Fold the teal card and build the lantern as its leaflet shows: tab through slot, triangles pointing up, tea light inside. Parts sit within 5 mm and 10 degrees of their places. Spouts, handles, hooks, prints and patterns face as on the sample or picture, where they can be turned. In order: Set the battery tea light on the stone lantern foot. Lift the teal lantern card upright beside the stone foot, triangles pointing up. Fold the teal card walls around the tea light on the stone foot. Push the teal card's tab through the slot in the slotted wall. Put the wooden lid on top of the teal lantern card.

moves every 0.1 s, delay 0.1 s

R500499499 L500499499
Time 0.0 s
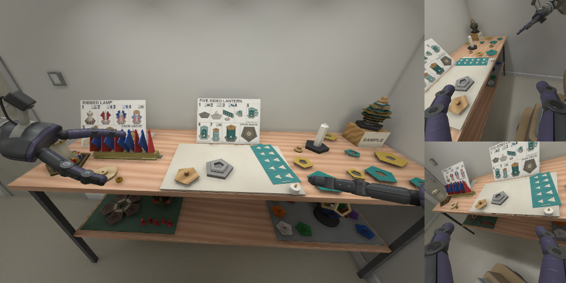C531 R561555300453550573587543526126t500426646i500574647e638536225 L449546314589539524523506403126t500575646i500426647e374506239 E518531

B502499502
B507496506
B515492513
B522488520
B529484527
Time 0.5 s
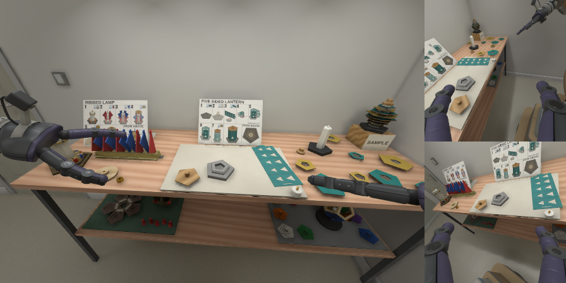C531 R561554301454550573587542526126t500426646i500574647e638536224 L449546315589539524523506403126t500575646i500426647e374506240 E518531

B536481532
B542478537
B547476541
B550474544
B552473546
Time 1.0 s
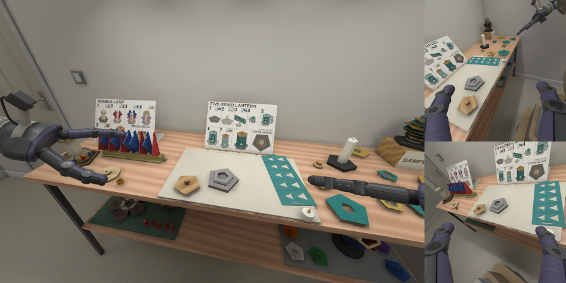C531 R561555301453550573587543526126t500426646i500574647e636536222 L449546314589539524523505403126t500575646i500426647e372506239 E518531

B555471549
B555471549
B555472549
B552474546
B551474544
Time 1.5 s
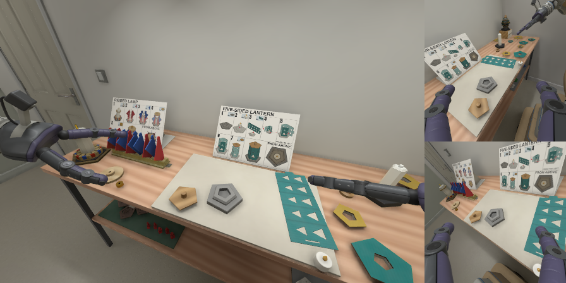C531 R561555300453550573587543526126t500426646i500574647e638536225 L449546314589539524523505403126t500575646i500426647e373506239 E518531

B546476540
B541479536
B535482532
B528485526
B521488519
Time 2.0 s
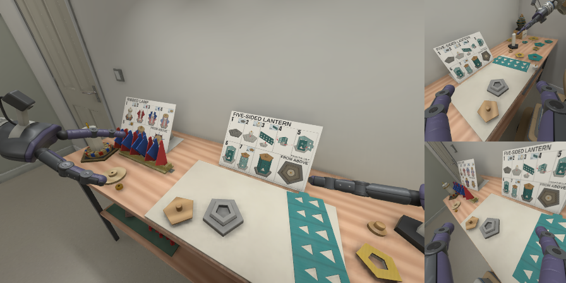C531 R561555300453550573587543526126t500426646i500574647e637536222 L449546314589539524523505403126t500575646i500426647e373506238 E518531

B513493511
hold
hold
hold
hold
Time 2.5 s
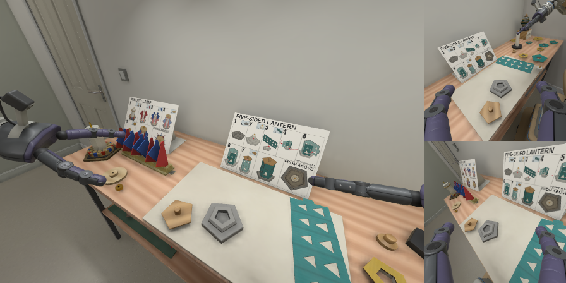C531 R561555300453550573587543526126t500426646i500574647e638536225 L448546314589539524523505403126t500575646i500426647e374506238 E518531

hold
hold
hold
hold
E498501
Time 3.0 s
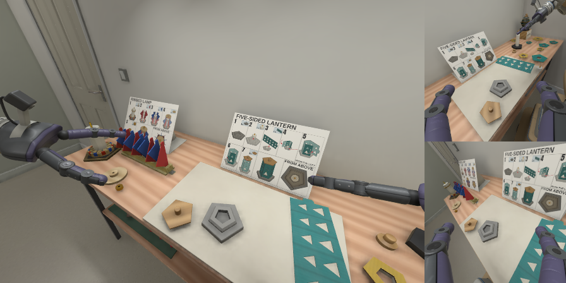C531 R561555300453550573587543526126t500426646i500574647e638536225 L449546314589539524523505403126t500575646i500426647e374506239 E518531

E482511
E452528
E418549
E392565
E382570
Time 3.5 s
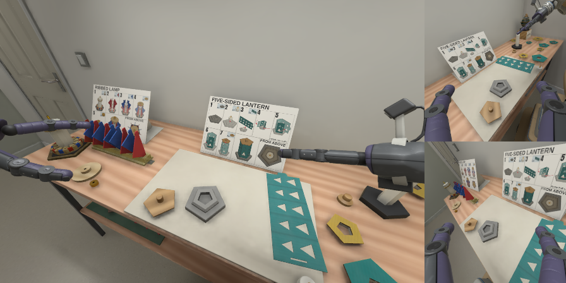C536 R550553309443550565582543538126t500426646i500574647e637534246 L436544306585539536537505407126t500575646i500426647e374504221 E510536

E392565
E421547
hold
hold
hold
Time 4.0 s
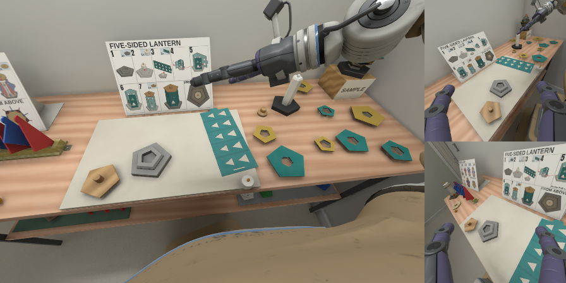C553 R505546326419550530554543573126t500426646i500574647e612528312 L407537270557539572577505436126t500575646i500426647e392497164 E481553

hold
hold
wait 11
R501502501499500499500t500512500i500488500 L499501504498498494500t500488500i500512500
R502505503498501497500 L497505509495495487500
R503509505496501495500t500511499i500489499 L494509515492493479500t500489500i500511500
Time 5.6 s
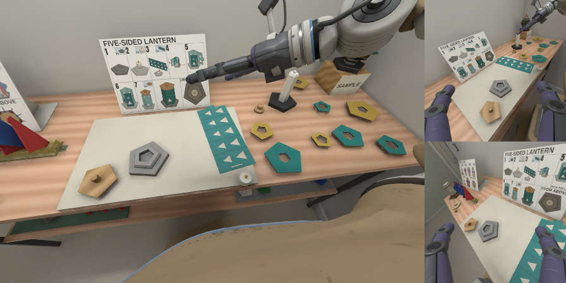C554 R503547326419551528552543574126t500428647i500571647e610528315 L406537268556538574579503439126t500572646i500429647e393498163 E480554

R504512506495502494500t500507499i500490499 L494511519490492474500t500493499i500510499
R505516508494502492500t500506500i500489500 L496512522488492471500t500494500i500511500
R506520510493503490500t500506500i500488500 L499514523486492470500t500495500i500511500
R506523512492503489500t500506500i500488499 L503516525485493471500t500494500i500512500
R506526512492504488500t500507500i500488495e486495508 L507517526484494472500t500493500i500512500
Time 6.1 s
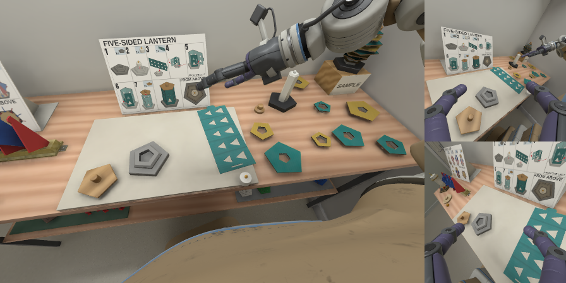C554 R505554330426563526560543568092t500443646i500552647e607528317 L403543279561526575577456453093t500557646i500447647e379508171 E480554

R507528512492504487500t500507500i500488489e486491507 L511517527483496473500t500492500i500512500
R507528512492505487500t500508500i500487485e486487506 L515518526482497474500t500492500i500511500
R506530512492505487500t500508497i500489489e484485506 L520519527480498474500t500492500i500505500
R506530512492505487500t500508493i500491494e482485506 L524519527479499475500t500492500i500504500
R506530511493505487500t500508490i500497498e479488507 L529519528478500476500t500492500
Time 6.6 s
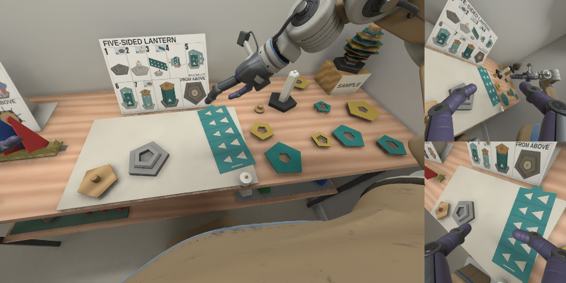C554 R508570337444581519573537557060t500455645i500531632e600523320 L410553293567518572546414479066t500545646i500463647e367526184 E480554

R505530510493505487500t500512487i500497499e475490508 L534520528476501477500t500501500
R505530509493505487500t500511491i500498500e473492508 L540519526475502479500t500493499i500513498
R504531509493506487500t500509494e470492508 L546519524474503481500t500496500i500501500
R504532508494506487500t500501502i500496499e468495508 L551519522473504483500t500492499i500508498
R503532506494506487500t500502502i500486494e465499508 L555519520472504485500t500499500i500494500
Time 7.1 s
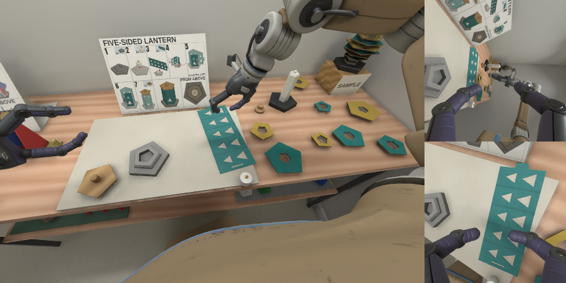C554 R511587342466593511585526545039t500471631i500526631e587518324 L428564307576518562508402519049t500537646i500471646e365555206 E480554

R503531505494505487500t500498499i500501500e464499506 L560519516471504488500
R502530504495505487500t500501497i500504501e462502505 L565519512470504490500i500494501
R502526503496505489500t500502498i500507503e465506504 L567519507470504492500
R501523501497504490500 L566518503470504495500
R501518500498503492500 L566518498471504499500
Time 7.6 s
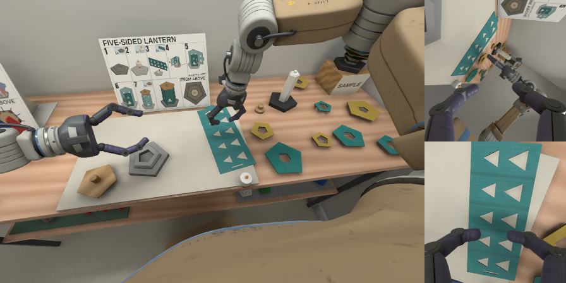C554 R513603345488599503593510535036t500472630i500525630e570518326 L459575314585528544491425565053t500535646i500465646e375567235 E480554

R500515499498503493500 L568519493471503502500
R501510500498502495500 L565519488473502504500
R500507499499502497500e486501499 L566520483473501507500
R500503499500501499500 L563522478475499511500
L559523475477498514500
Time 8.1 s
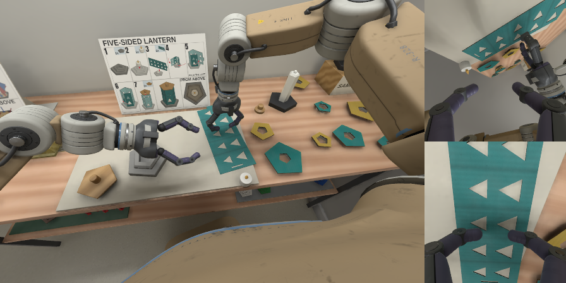C554 R513611345499600500595501531035t500473630i500526630e560521327 L489585311586545523496462592054t500535646i500465646e395568260 E480554

R501499499 L552523473480496515500
L545521474484495515500
L531516479489496513500
L520511484493497509500
L509505491
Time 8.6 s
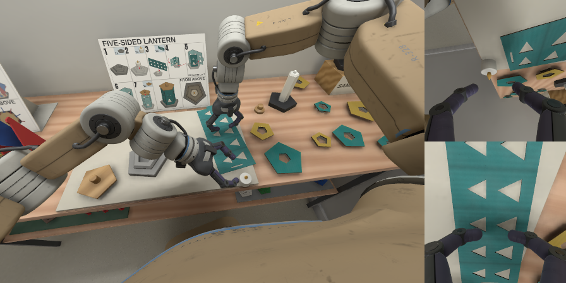C554 R512611345500600500595500530035t500473630i500526630e559521326 L517599297570571506495497600054t500535646i500465646e420562274 E480554

L503500496499500501500
hold
hold
hold
hold
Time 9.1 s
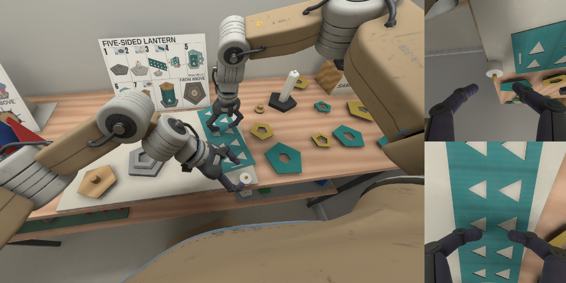C554 R512611345500600500595500530035t500473630i500526630e559521326 L519600295567574504494500600054t500535646i500465646e424561275 E480554

R499497498 L499498498
R499497497
L499498498
R500498498
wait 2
L504506498t500499500i500502500
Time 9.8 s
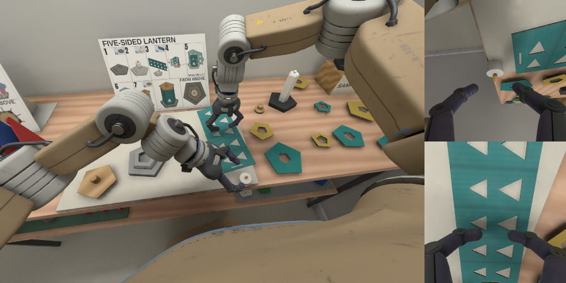C554 R512611345500600500595500530035t500473630i500526630e559521326 L519600295568574504494500600054t500535646i500465646e424561275 E480554

L508513498t500495499i500508499
L511518499t500499500i500502500
L512517500t500494500i500508499
L511515499t500499500i500502500
L509511499t500494500i500509499
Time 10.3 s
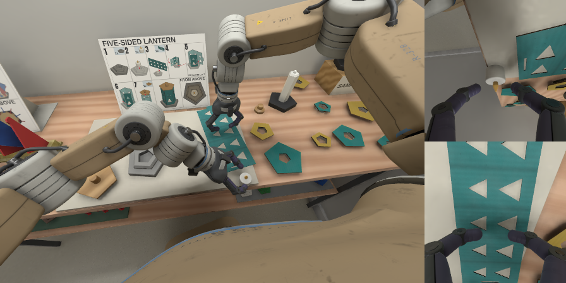C554 R512611345500600500595500530035t500473630i500526630e559521326 L524607295567574504494500600046t500532646i500470646e428565274 E480554

L505506499t500501501i500497501
hold
Lt500503500
Lt500494500i500505500
Lt500494500i500505500
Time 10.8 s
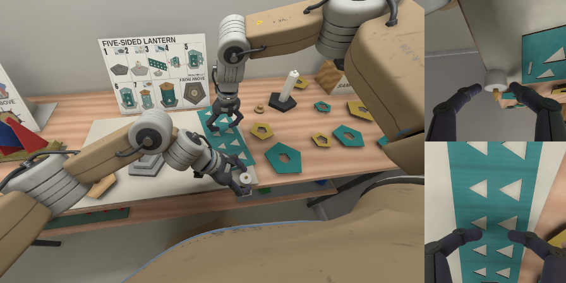C554 R512611345500600500595500530035t500473630i500526630e559521326 L526610295568574504494500600044t500531646i500470647e430567274 E480554

Li500505500
Lt500495500i500505500
Lt500499500i500501500
Lt500495498i500507498
Lt500491497i500514496
Lt500488496i500517494
